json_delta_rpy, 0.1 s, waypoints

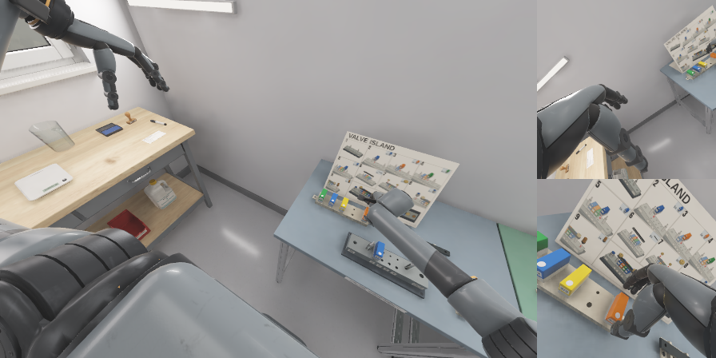R 696 -116 75, 0 0 -100, 100 -2 0, 67, tips 16 5 124, 27 88 125, 6 89 125, -13 40 66. L 330 509 553, 0 0 -100, -100 0 0, 96, tips 17 13 122, 29 -106 123, 6 -107 125, -18 -107 121. Base. Camera 119 41 720, 58 35 -73, 51 -86 0

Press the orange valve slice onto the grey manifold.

{"right": {"position": {"x": -0.6, "y": -0.1, "z": -13.8}, "rotation": {"roll": -0.1, "pitch": 0.6, "yaw": -0.4}, "grip": 0.60, "thumb": {"thumb_x": 0.0, "thumb_y": 5.0, "thumb_z": 0.0}, "index": {"index_x": 0.0, "index_y": -5.0, "index_z": 0.0}, "middle": {"middle_x": 0.0, "middle_y": -5.3, "middle_z": 0.0}, "ring": {"ring_x": -0.2, "ring_y": 0.4, "ring_z": -0.3}}, "left": {"position": {"x": -1.0, "y": 0.8, "z": -0.6}}, "base": {"forward": 0.1, "left": 0.0, "turn_left": 0.0}}
